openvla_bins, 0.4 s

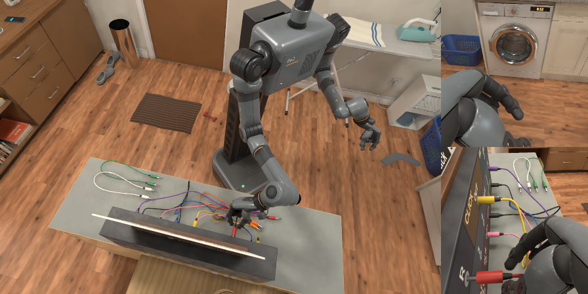R 59 287 886, -18 88 43, -80 -39 46, 4, tips 15 33 123, 25 61 124, 6 45 64, -14 43 57. L 684 1 1106, -5 91 40, -96 6 -26, 12, tips 17 -27 123, 25 -66 125, 6 -44 75, -13 -40 67. Base. Camera 1076, 5 -52 -85

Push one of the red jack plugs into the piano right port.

128 128 128 128 128 129 1 129 131 128 128 126 129 128 128 135 128 126 135 128 128 128 128 128 128 32 128 128 128 128 128 128 128 128 128 128 128 128 128 128 128
